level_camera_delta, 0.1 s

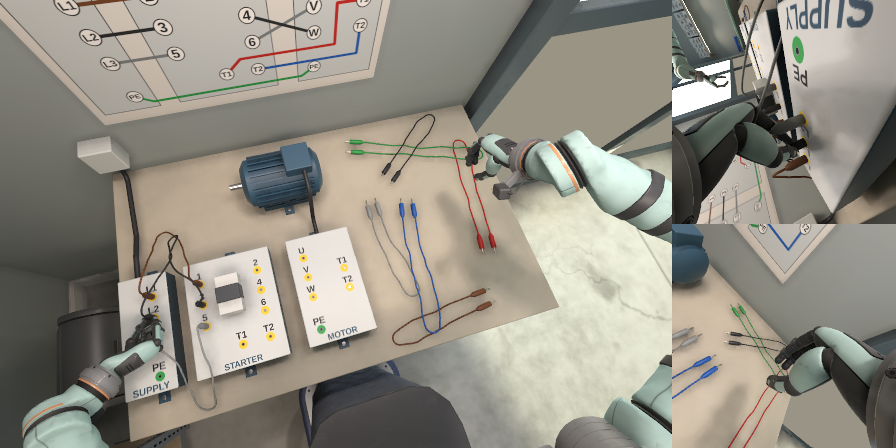R 312 555 319, 0 100 0, -27 0 96, 19, tips 13 24 104, 18 55 105, 3 55 105. L -333 702 32, -24 56 79, -96 -3 -27, 0, tips 11 -32 104, 14 -47 105, 5 -38 53. Base. Camera 781, 6 94 33, 100 -6 0

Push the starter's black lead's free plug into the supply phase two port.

R499500501500500500501t500499500i500500500m500500500 L498505502499500500500t507464477i509536475
